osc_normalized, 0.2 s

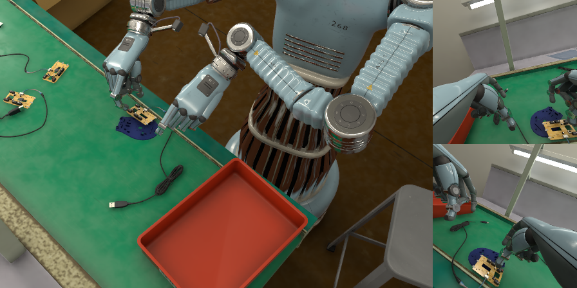R 370 -376 76, 17 27 -95, 98 -14 13, 18, tips 16 58 128, 17 116 128, 7 70 82, -10 63 72, -21 60 63. L 410 -241 120, -3 -42 -91, -99 12 -2, 38, tips 16 -46 128, 16 -133 128, 6 -69 82, -9 -63 72, -20 -60 63. Camera 961 79 955, -53 -19 -83, -41 91 5

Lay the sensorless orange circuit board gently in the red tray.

[-0.084, -0.061, -0.088, 0.027, -0.030, -0.162, 0.75, 0.000, 0.000, 0.000, 0.000, 0.000, 0.000, 0.000, 0.000, 0.000, 0.000, 0.000, 0.000, 0.000, 0.000, 0.000, 0.000, 0.000, 0.000, 0.000, 0.000, 0.000, 0.29, 0.000, 0.000, 0.000, 0.000, 0.000, 0.000, 0.000, 0.000, 0.000, 0.000, 0.000, 0.000, 0.000, 0.000, 0.000]
